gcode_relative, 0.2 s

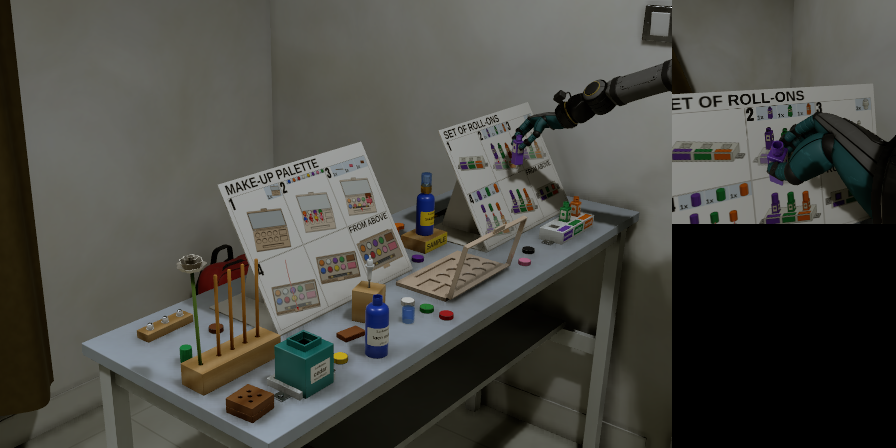R 665 -78 214, 39 56 -73, 83 -56 1, 16, tips 12 24 104, 17 53 105, 4 53 105. Base. Camera -245 1762 739, 59 -73 -34, -78 -63 0

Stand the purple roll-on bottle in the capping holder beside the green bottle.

G91 G1 X-28.0 Y0.4 Z-37.3 A-0.3 B-0.2 C10.5 S1.5
M100 (thumb) 1.3 -0.2 -0.7
